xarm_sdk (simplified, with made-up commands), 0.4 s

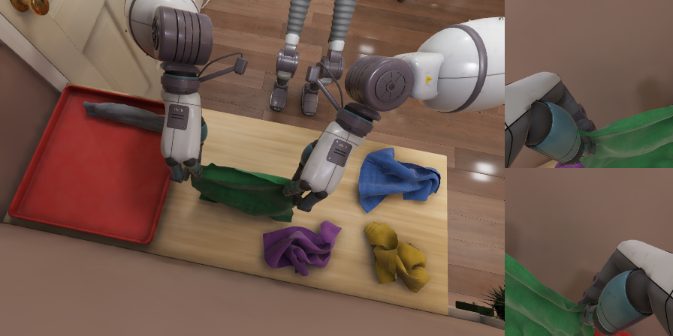R 831 -303 205, 26 3 -97, 97 -3 26, 0, tips 20 50 153, 30 62 155, 5 59 153. L 843 -96 206, 22 -28 -93, -96 10 -26, 0, tips 18 -52 153, 30 -63 155, 6 -63 154. Base. Camera 980 -177 765, -29 -1 -96, -14 99 3
right.set_servo_cartesian([831.1, -303.4, 204.7, 165.0, -1.9, 88.6])
right.set_gripper_position(0)
right.move_thumb(19.9, 50.1, 152.8)
right.move_index(29.7, 61.9, 154.7)
right.move_middle(5.4, 59.2, 153.3)
left.set_servo_cartesian([843.2, -95.7, 205.9, -164.4, -14.2, -100.0])
left.set_gripper_position(0)
left.move_thumb(18.1, -51.8, 153.0)
left.move_index(29.6, -62.7, 154.9)
left.move_middle(5.9, -62.9, 154.1)
base.move(0.0, 0.0, 0.0)

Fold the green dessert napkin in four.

right.set_servo_cartesian([805.7, -300.9, 182.6, 162.5, -1.9, 88.7])
right.set_gripper_position(3)
right.move_thumb(25.5, 84.2, 137.0)
right.move_index(28.3, 37.3, 142.8)
right.move_middle(6.8, 50.1, 148.2)
left.set_servo_cartesian([817.6, -94.0, 183.0, -162.4, -14.2, -100.4])
left.set_gripper_position(1)
left.move_thumb(25.8, -86.8, 136.2)
left.move_index(28.5, -38.1, 143.3)
left.move_middle(6.8, -52.2, 148.4)
